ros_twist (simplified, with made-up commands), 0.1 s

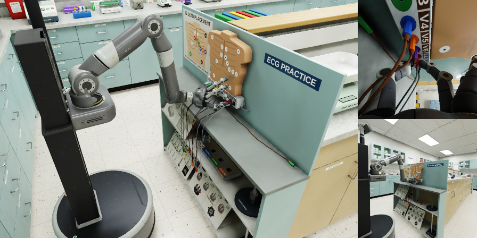R 724 -147 862, 84 -53 -7, -3 -19 98, 4, tips 0 -15 175, 30 127 155, 0 12 178, -30 125 156. Base. Camera 5 -1159 1580, 33 76 -56, 91 -42 -2

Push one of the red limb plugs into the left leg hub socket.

twist: {linear: {x: 0.020, y: 0.004, z: 0.002}, angular: {x: 0.00, y: 0.00, z: 0.00}}
gripper: {position: 0.000}
thumb: {thumb_x: 0.000, thumb_y: 0.000, thumb_z: 0.000}
index: {index_x: 0.000, index_y: 0.000, index_z: 0.000}
middle: {middle_x: 0.000, middle_y: 0.000, middle_z: 0.000}
ring: {ring_x: 0.000, ring_y: 0.000, ring_z: 0.000}
cmd_vel: {linear: {x: 0.000, y: 0.000}, angular: {z: 0.00}}
